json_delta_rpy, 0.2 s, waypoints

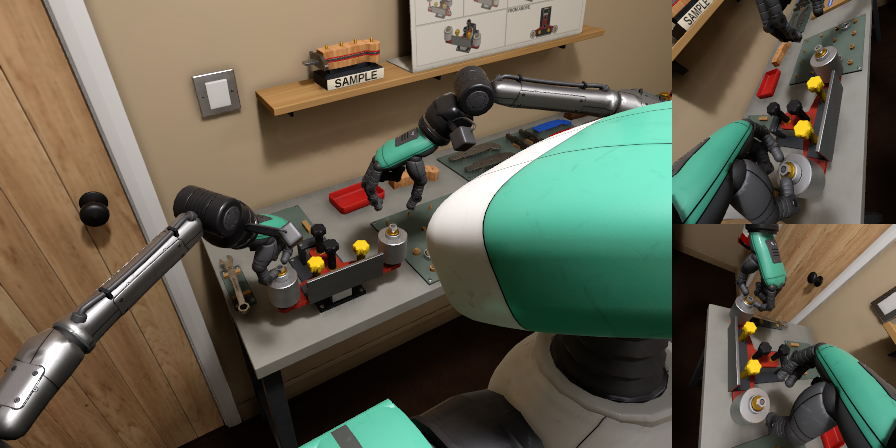R 472 -89 198, 1 0 -100, 59 81 1, 40, tips 15 19 124, 24 74 125, 6 74 126, -10 40 66, -21 39 59. L 479 134 135, 0 1 -100, -65 76 0, 10, tips 17 -29 107, 17 -65 108, 6 -43 74, -10 -40 66, -22 -39 59. Base. Camera -24 263 627, 71 -34 -62, -46 -88 -5

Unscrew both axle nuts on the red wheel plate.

{"right": {"position": {"x": 0.0, "y": 0.2, "z": 0.0}, "thumb": {"thumb_x": 0.2, "thumb_y": -0.1, "thumb_z": 0.0}, "index": {"index_x": 0.0, "index_y": 0.1, "index_z": -0.2}, "ring": {"ring_x": -0.1, "ring_y": 0.1, "ring_z": 0.2}, "little": {"little_x": 0.3, "little_y": 0.0, "little_z": -0.1}}, "left": {"position": {"x": 1.1, "y": -0.9, "z": 0.6}, "rotation": {"roll": -0.6, "pitch": -0.1, "yaw": -25.2}, "grip": 0.07, "thumb": {"thumb_x": 0.5, "thumb_y": -3.0, "thumb_z": 0.0}, "index": {"index_x": 0.5, "index_y": 3.5, "index_z": 0.0}, "middle": {"middle_x": 0.0, "middle_y": -0.1, "middle_z": 0.2}, "ring": {"ring_x": 0.0, "ring_y": -0.3, "ring_z": -0.3}, "little": {"little_x": 0.2, "little_y": 0.0, "little_z": 0.0}}}
